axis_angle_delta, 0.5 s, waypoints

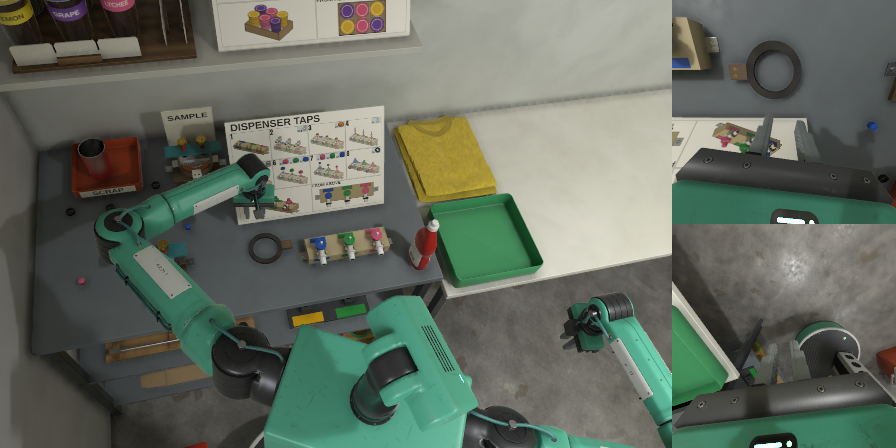R 451 -478 168, -1 0 -100, -95 -30 0, 17. L 578 421 108, 0 0 -100, -33 94 0, 31. Base. Camera -205 86 1453, 53 6 -85, 28 -96 10

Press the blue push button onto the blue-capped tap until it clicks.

right position: 0.0 0.0 0.0; rotation: -0.77 -0.63 0.08 0.1
left position: -4.4 18.9 -4.0; rotation: -0.01 0.01 1.00 35.7
base: 0.0 0.0 0.0
